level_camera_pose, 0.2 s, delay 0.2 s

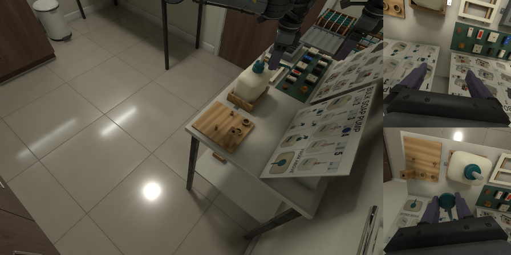R 321 459 619, -1 100 -9, 33 9 94, 38. L 578 415 656, 0 100 0, 63 0 78, 94. Base. Camera 1505, 5 82 57, 100 -6 0
R580615405499600491533509594038 L644604414500600500563500578094 B500500500

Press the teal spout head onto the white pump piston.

R579607420500600497508503600030
